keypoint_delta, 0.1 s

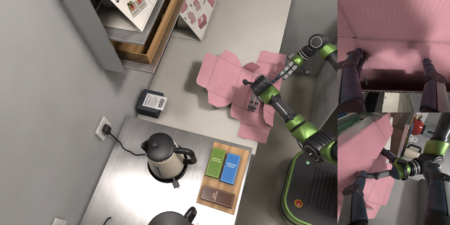R 333 1269 790, -77 19 -61, 8 -92 -39, 126, tips 0 -70 147, 12 74 147, -12 74 147. L 230 1369 754, -10 99 3, 38 1 92, 126, tips 0 75 146, 12 -74 147, -12 -73 147. Base. Camera 1386, -14 88 45, 99 16 0

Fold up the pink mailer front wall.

R497506504500501502500503499t500479489i500500500m500500500 L501513496503501497500500499t500497502m500496499 B500500500
